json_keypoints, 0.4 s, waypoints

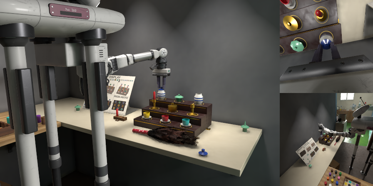R 863 37 220, 0 0 -100, -3 100 0, 26. Base. Camera -444 -776 485, 78 59 -20, 60 -80 -2
{"arm": {"points": [862.6, 36.9, 339.6, 863.9, 14.0, 219.6, 862.3, 60.2, 219.6]}, "base": [0.0, 0.0, 0.000]}

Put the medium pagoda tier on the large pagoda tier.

{"arm": {"points": [836.3, -2.5, 373.3, 837.6, -25.5, 253.3, 836.1, 20.8, 253.4]}}
